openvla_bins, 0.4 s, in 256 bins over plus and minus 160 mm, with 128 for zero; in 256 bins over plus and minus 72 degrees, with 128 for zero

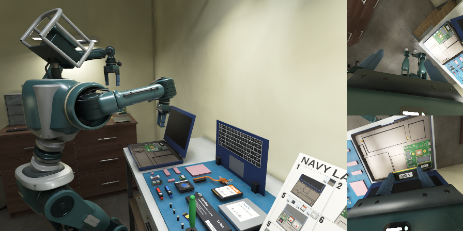R -78 48 1221, -16 97 16, -36 -21 91, 62. L -409 -211 1361, 1 98 21, 78 13 -61, 110. Base. Camera 490, -1 -98 -21

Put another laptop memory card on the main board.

128 128 128 128 128 128 110 128 128 128 128 128 128 255 151 164 128
